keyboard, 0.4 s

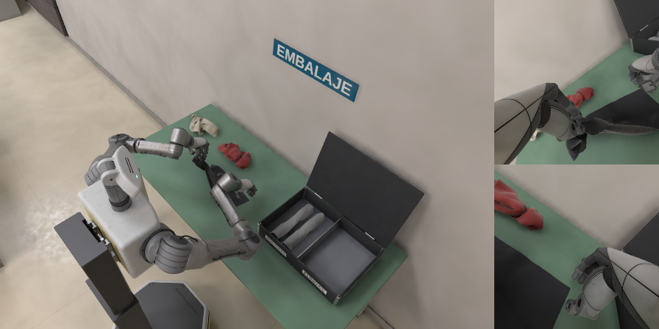R 20 1540 1163, 0 100 1, 81 0 58, 40, tips 14 23 134, 25 79 135, 6 79 135, -11 79 131. L -199 1370 1271, 0 100 0, -72 0 -69, 0, tips 17 -42 135, 24 -55 136, 6 -56 137, -11 -51 132. Base. Camera 1603, 2 75 67, 100 -2 0

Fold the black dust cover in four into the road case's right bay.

R> a13 f28 w7
